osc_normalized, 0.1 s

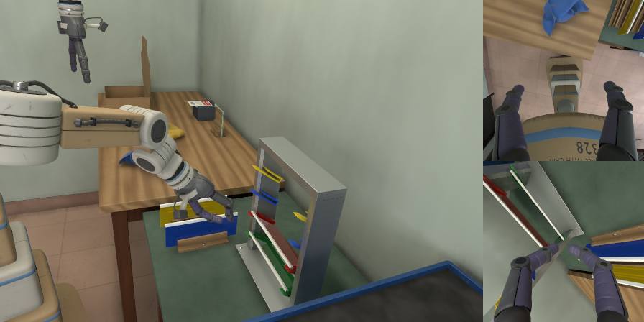R 511 -510 114, 61 -20 -77, -41 75 -52, 14, tips 0 -16 146, 0 15 146. L 347 1 354, 0 0 -100, 0 -100 0, 126, tips 0 75 146, 0 -74 147. Base. Camera 142 -1013 574, 56 70 -44, 80 -60 8

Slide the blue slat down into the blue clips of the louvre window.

[-0.010, 0.051, -0.010, 0.053, 0.033, -0.088, 0.77, 0.000, 0.000, 0.000, 0.000, 0.000, 0.000, 0.000, 0.000, 0.000, 0.000, 0.000, 0.000, -1.00, 0.000, 0.000, 0.000, 0.000, 0.000, 0.000, 0.000, 0.000, 0.000]
